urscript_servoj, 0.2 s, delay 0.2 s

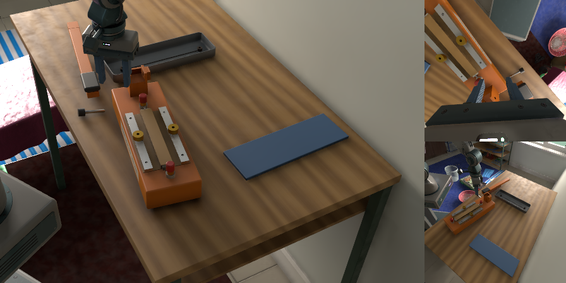R joints -24 15 -36 121 10 47 143, 455 -63 148, 0 -1 -100, -34 94 0, 48. Torso joints 449. Base. Camera -327 -757 909, 64 36 -68, 52 -86 4
servoj([-0.4253, 0.2560, -0.6221, 2.1103, 0.1797, 0.8282, 2.4890])
rq_move(145)
set_torso([0.449])
set_base([0.000, 0.000, 0.0000])

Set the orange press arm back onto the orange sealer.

servoj([-0.5312, 0.3725, -0.5012, 1.9068, 0.1998, 0.9077, 2.4783])
set_base([0.000, 0.000, 0.0004])
